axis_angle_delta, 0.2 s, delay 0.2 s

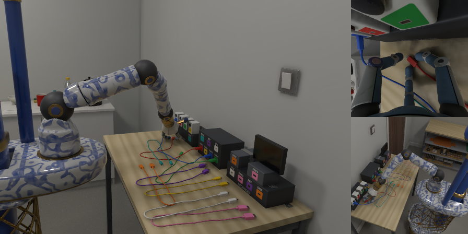R 641 307 20, 42 57 -71, -41 -58 -70, 31, tips 0 -24 147, 21 10 146, -21 10 146. Base. Camera 59 -1050 547, 38 88 -27, 92 -39 4

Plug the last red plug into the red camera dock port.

position: -0.2 -0.2 -0.5; gripper: 3.0; thumb: 0.0 0.3 0.0; index: -0.2 0.1 0.1; middle: 0.2 0.2 0.1
base: 0.0 0.0 0.0
